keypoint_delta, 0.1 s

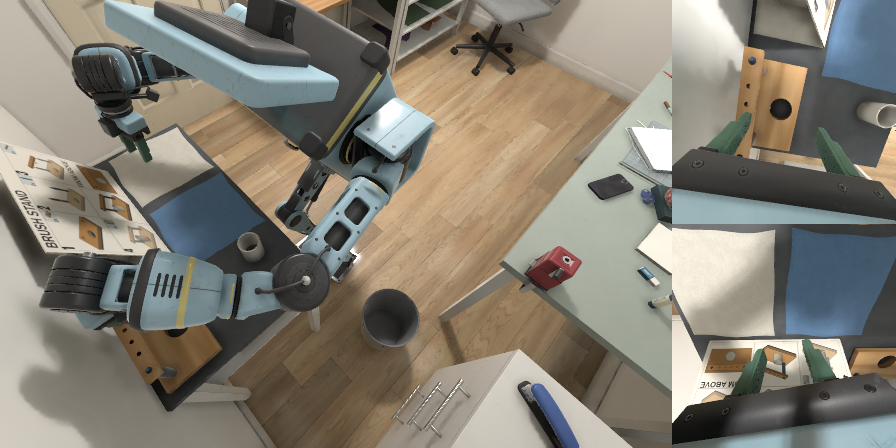R -497 624 560, -8 99 -13, 85 0 -53, 50. L -370 628 163, -14 98 13, 74 1 67, 88. Base. Camera 1567, 3 87 49, 100 -3 0

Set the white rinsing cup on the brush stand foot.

L517504522515502488491498504 B500500500
